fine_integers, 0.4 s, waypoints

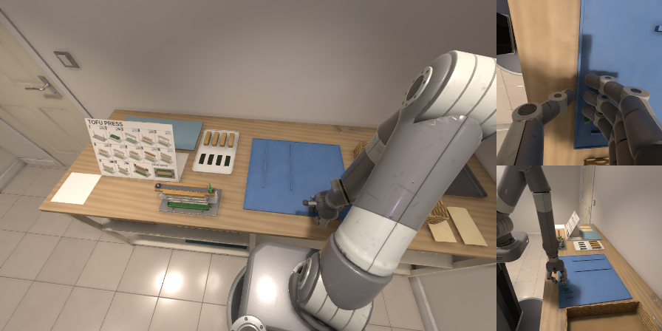R 381 -86 42, 11 1 -99, 99 6 11, 13, tips 0 -19 176, 30 18 178, 0 17 178, -30 18 179. Base. Head 10 55. Camera 11 169 873, 57 10 -82, 17 -99 0
38075,-8553,4237,20972,22374,1207,1331,0,-1921,17601,3034,1754,17780,0,1740,17782,-3034,1771,17857,0,0,0,1734,9583

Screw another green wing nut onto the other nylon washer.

38781,-8236,2591,21061,22317,1200,1378,0,-1929,17588,3034,1796,17811,0,1691,17794,-3034,1794,17833,1,3,3,1731,9582
